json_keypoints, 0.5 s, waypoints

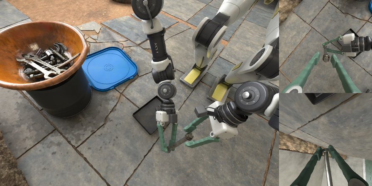R 575 15 114, 62 57 -54, -78 54 -33, 23. L 538 45 254, 26 -19 -95, -85 -51 -13, 41. Camera 792 -37 747, -47 -29 -83, -62 78 8
{"right": {"points": [499.9, -53.5, 178.7, 591.2, 3.2, 121.2, 558.2, 26.2, 107.2]}, "left": {"points": [506.8, 67.6, 367.9, 512.5, 29.4, 250.3, 564.2, 60.2, 258.5]}}

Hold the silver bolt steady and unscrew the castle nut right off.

{"right": {"points": [499.9, -53.6, 179.4, 582.5, 9.2, 118.3, 566.7, 20.2, 111.6]}, "left": {"points": [506.7, 67.5, 368.0, 529.8, 39.6, 253.2, 546.9, 49.8, 255.9]}}
